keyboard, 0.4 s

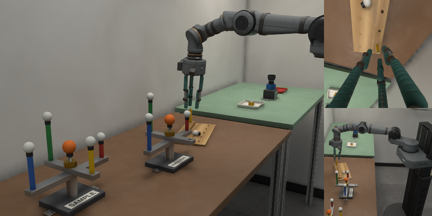R 126 348 1491, -6 100 4, -83 -2 -56, 39. Base. Camera 1253, 0 24 97, 100 0 0

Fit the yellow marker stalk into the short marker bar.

> d1 f42
